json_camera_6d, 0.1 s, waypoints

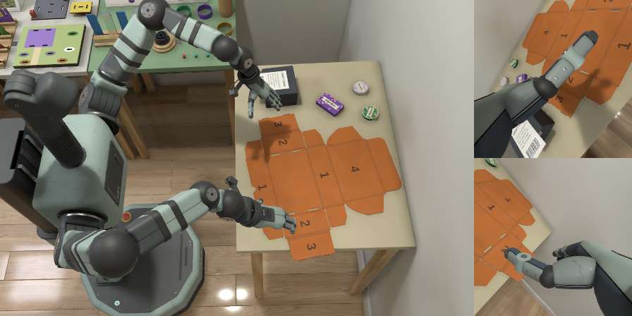R 91 171 1186, 6 47 88, 100 -6 -4, 63, tips 72 14 85, 18 89 104, 3 90 105, -11 90 102. L 46 -170 1434, -31 42 85, -95 -21 -24, 81, tips 103 -20 37, 23 -121 81, 4 -130 85, -15 -122 81. Base. Camera 2155, -5 -47 -88
{"right": {"position": [0.091, 0.171, 1.186], "rotation": [-0.030, -0.882, 0.470, 0.997, -0.057, -0.043], "gripper": 0.063, "thumb": [0.072, 0.014, 0.085], "index": [0.018, 0.089, 0.104], "middle": [0.003, 0.090, 0.105], "ring": [-0.011, 0.090, 0.102]}, "left": {"position": [0.046, -0.170, 1.434], "rotation": [-0.078, 0.882, -0.464, -0.946, -0.213, -0.245], "gripper": 0.081, "thumb": [0.103, -0.020, 0.037], "index": [0.023, -0.121, 0.081], "middle": [0.004, -0.130, 0.085], "ring": [-0.015, -0.122, 0.081]}, "base": [0.000, 0.000, 0.000]}

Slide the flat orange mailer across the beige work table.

{"right": {"position": [0.152, 0.194, 1.251], "rotation": [-0.181, -0.868, 0.463, 0.973, -0.228, -0.045], "gripper": 0.061, "thumb": [0.075, 0.016, 0.082], "index": [0.018, 0.089, 0.104], "middle": [0.003, 0.090, 0.105], "ring": [-0.011, 0.090, 0.102]}, "left": {"position": [0.102, -0.137, 1.482], "rotation": [-0.081, 0.884, -0.460, -0.945, -0.214, -0.247], "gripper": 0.081, "thumb": [0.103, -0.020, 0.036], "index": [0.023, -0.121, 0.081], "middle": [0.004, -0.130, 0.085], "ring": [-0.015, -0.122, 0.081]}, "base": [0.000, 0.000, 0.000]}
